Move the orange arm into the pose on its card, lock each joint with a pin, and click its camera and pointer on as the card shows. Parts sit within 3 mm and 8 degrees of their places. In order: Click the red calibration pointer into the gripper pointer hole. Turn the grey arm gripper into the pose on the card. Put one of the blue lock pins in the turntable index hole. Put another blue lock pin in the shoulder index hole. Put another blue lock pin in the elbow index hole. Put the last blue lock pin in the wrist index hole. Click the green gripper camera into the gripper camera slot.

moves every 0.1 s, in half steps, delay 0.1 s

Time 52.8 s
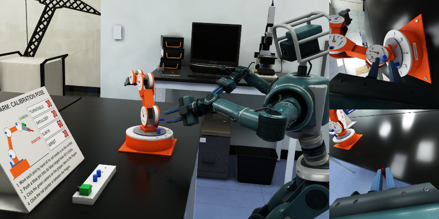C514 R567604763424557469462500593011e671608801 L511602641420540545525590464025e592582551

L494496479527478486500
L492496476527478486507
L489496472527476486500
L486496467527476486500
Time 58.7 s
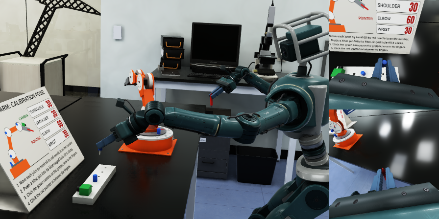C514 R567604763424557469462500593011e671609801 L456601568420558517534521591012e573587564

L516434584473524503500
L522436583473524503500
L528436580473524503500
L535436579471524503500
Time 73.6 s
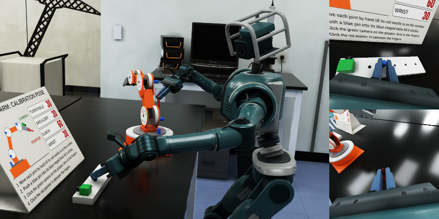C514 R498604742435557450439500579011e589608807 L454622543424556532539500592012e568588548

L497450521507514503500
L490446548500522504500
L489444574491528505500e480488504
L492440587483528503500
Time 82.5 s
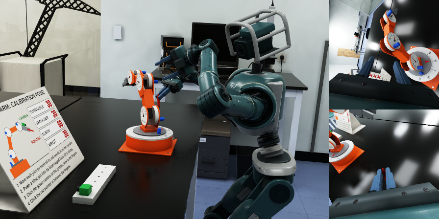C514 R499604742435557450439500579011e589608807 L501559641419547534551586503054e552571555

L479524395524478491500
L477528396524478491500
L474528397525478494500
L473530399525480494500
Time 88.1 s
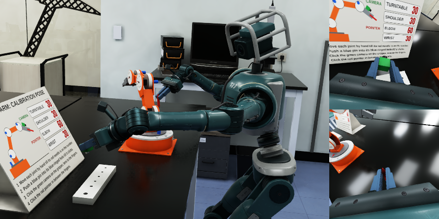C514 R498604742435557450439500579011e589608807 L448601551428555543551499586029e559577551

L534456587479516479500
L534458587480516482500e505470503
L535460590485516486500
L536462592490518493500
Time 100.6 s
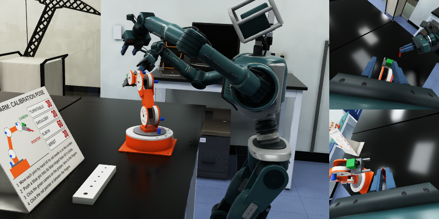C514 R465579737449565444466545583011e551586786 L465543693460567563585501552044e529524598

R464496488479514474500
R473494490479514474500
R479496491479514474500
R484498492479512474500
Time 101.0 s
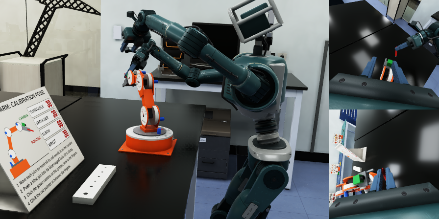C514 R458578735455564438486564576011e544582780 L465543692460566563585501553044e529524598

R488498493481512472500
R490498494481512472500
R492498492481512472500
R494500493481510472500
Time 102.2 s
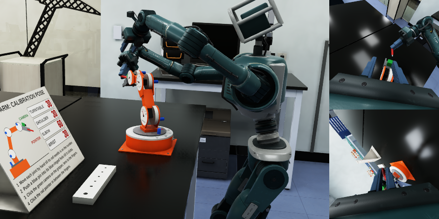C514 R454577730476551417554578532011e537577770 L465543692460566563585501553044e529524598

R500502492481514474500
R500504490479514474500
R501504487479514474500
R503506487479512474500
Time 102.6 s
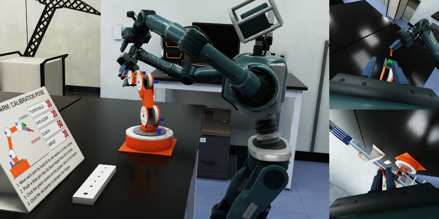C514 R454578728476543413570570516011e537580769 L465543692460566563585501553044e529524598

R507510486481512472500
R509512485481510474500
R506508492488506484500
hold
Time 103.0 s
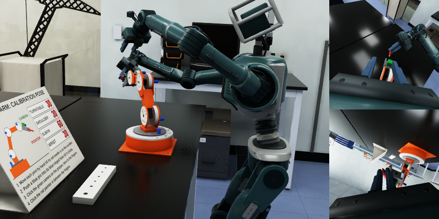C514 R455580725477535409583556501011e539585770 L465543692460566563585501553044e529524598

hold
hold
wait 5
R517514502e514528507
R536528503500500498500
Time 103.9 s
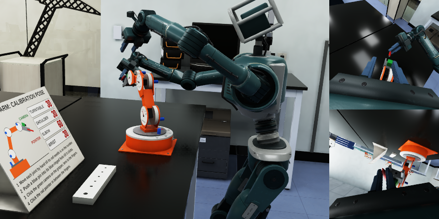C514 R456580725477535409583556500011e540588770 L465543692460566563585501553044e529524598

R532532498498502499500
R520530489
R505524480
R495518481
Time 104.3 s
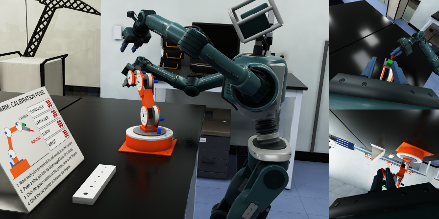C514 R462587724476535409583555499011e545596773 L465543692460566563585501553044e529524598

R493510487
hold
R500500500
hold
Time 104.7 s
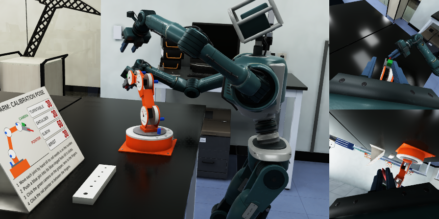C514 R461589721476535409583555499011e544596771 L465543692460566563585501553044e529524598

hold
R501498496
R504496491
R506494490
R504494493
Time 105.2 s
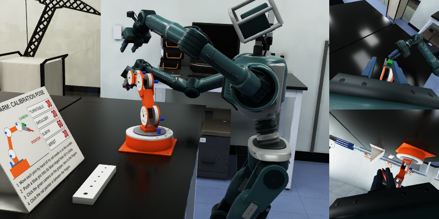C514 R461588720476535409583555499011e544596772 L465543692460566563585501553044e529524598

R504496491
R504494491
R502496493
R502496493500498500500
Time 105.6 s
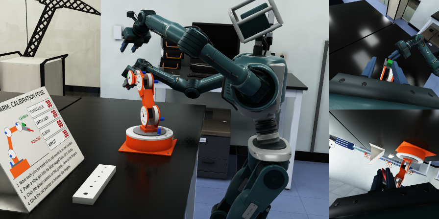C514 R462588719476535409584555499011e545597772 L465543692460566563585501553044e529524598

hold
hold
R500500498
hold
hold
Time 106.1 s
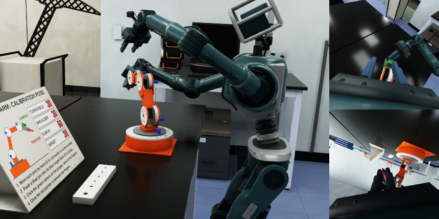C514 R462588719477534409584555499011e544596771 L465543692460566563585501553044e529524598

hold
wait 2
R504496499502502501500
R506494500
R509492502502502501500
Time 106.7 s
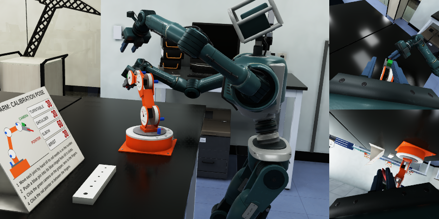C514 R462587719476535410583555499011e545597772 L465543692460566563585501553044e529524598

R508490500
R506492499500502500500
hold
hold
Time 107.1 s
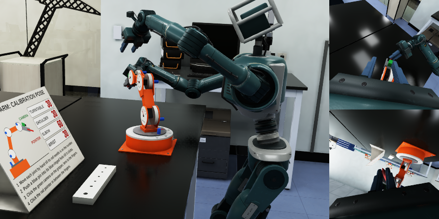C514 R463587720474536411583555499011e546597773 L465543692460566563585501553044e529524598

hold
hold
R501494496
R500492494498498499500
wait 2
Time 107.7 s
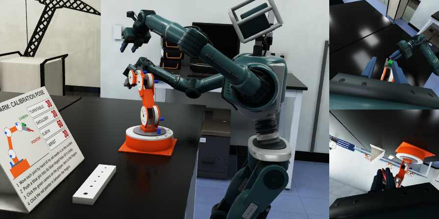C514 R463586720475536410583555499011e545597773 L465543692460566563585501553044e529524598

R501494496
hold
hold
R502500500500500500500
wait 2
R500500498
R500500500
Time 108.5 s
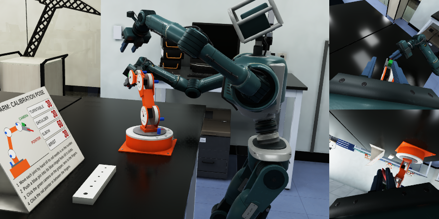C514 R463586720475536410583555499011e545597773 L465543692460566563585501553044e529524598

hold
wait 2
R500500500500500500515
R500500500500500500512
hold
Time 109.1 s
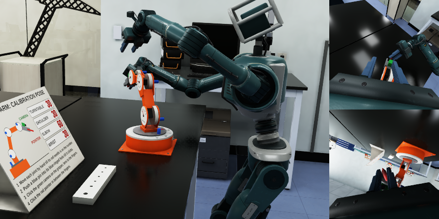C514 R463586720475536410583555499023e546597773 L465543692460566563585501553044e529524598

hold
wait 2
R502492510498500500500
R508484523
R511480536
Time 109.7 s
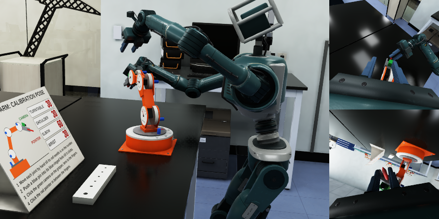C514 R464585722475536410583555499023e546596774 L465543692460566563585501553044e529524598

R517480545
R540476544
R564472533
R576472524
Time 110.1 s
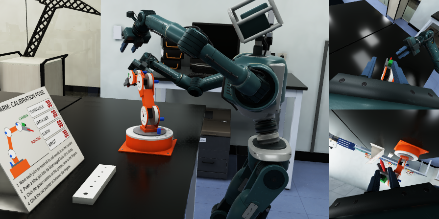C514 R473579731475536410583556499023e552596782 L465543692460566563585501553044e529524598

R570478517
R543488508
R515496500
hold
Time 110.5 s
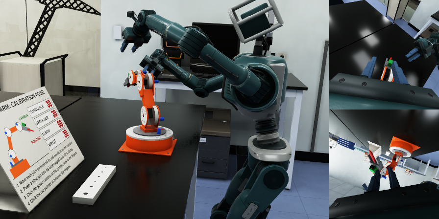C514 R483576733475536410583556499023e559598788 L465543692460566563585501553044e529524598

hold
hold
hold
R500500500
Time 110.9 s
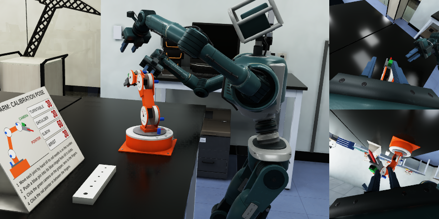C514 R483576733475536410583555499023e559598787 L465543692460566563585501553044e529524598

hold
hold
hold
hold
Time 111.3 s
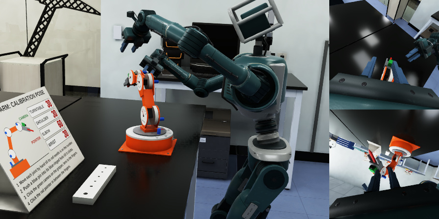C514 R483576733475536410583555499023e559598787 L465543692460566563585501553044e529524598

done
